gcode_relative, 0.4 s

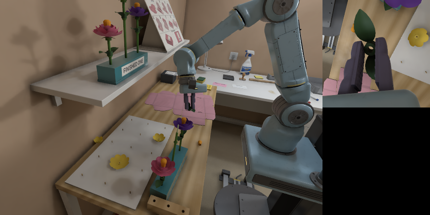R 464 145 203, -23 35 -91, 83 56 1, 15. Base. Camera 390 753 535, 25 -83 -50, -95 -32 6

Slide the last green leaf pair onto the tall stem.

G91 G1 X1.0 Y60.2 Z36.2 A0.0 B-0.3 C-15.9 S15.1
